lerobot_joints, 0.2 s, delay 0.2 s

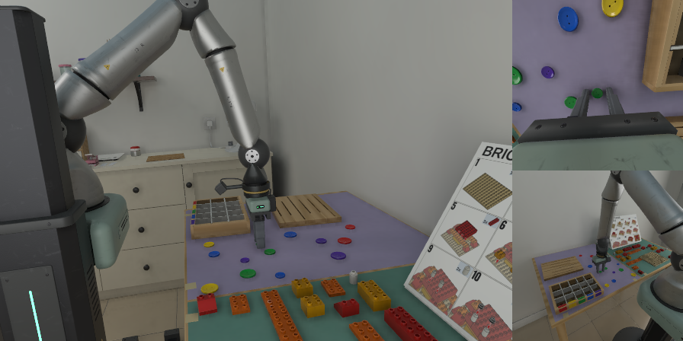R joints 76 44 -9 122 27 15 -14, 86 -414 13, 0 0 -100, 100 -7 1, 32. Torso joints 539. Base. Camera -727 -252 369, 96 -19 -21, -21 -98 -6
{"j1.pos": 75.5, "j2.pos": 44.5, "j3.pos": -9.5, "j4.pos": 121.9, "j5.pos": 26.8, "j6.pos": 15.4, "j7.pos": -14.4, "grip.pos": 29, "t1.pos": 538.6, "forward.pos": 0.0, "left.pos": 0.0, "turn_left.pos": 0.0}

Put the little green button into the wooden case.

{"j1.pos": 75.1, "j2.pos": 43.5, "j3.pos": -10.1, "j4.pos": 122.1, "j5.pos": 26.6, "j6.pos": 16.2, "j7.pos": -14.2, "grip.pos": 13, "t1.pos": 538.7, "forward.pos": -0.1, "left.pos": 0.0, "turn_left.pos": 0.0}
